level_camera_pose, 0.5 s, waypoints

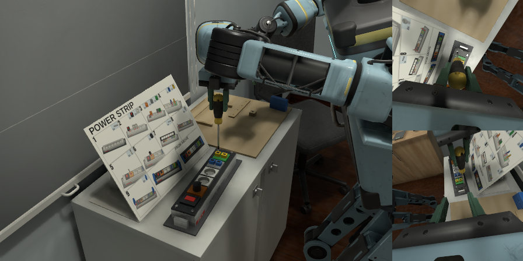R 160 503 1186, -37 62 -70, -89 0 46, 46. L 57 536 1052, 1 100 1, 95 -1 -32, 33. Base. Camera 753, -1 51 86, 100 2 0
R540626546463562430411500546046 L514634513501600501595499468033 B500500500

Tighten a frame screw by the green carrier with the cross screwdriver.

R540626546464562431411500546046 L514635513501600501599499514000
